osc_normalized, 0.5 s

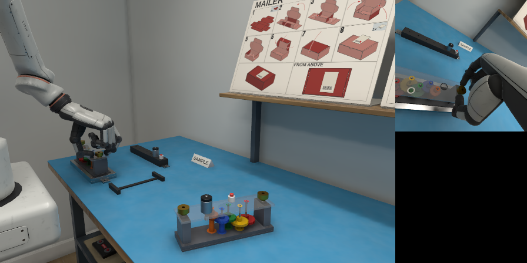R 393 276 73, 6 -2 -100, 94 -35 7, 14, tips 23 41 154, 26 90 157, 9 62 99, -14 58 89, -31 58 80. Base. Camera 93 -605 361, 61 76 -23, 78 -62 -1

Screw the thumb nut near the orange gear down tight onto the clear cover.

[0.000, 0.000, 0.000, 0.000, 0.000, 0.000, 1.00, -0.066, 0.077, -0.003, 0.064, -0.074, -0.008, 0.000, 0.000, 0.000, 0.000, 0.000, 0.000, 0.000, 0.000, 0.000, 0.000, 0.000, 0.000]
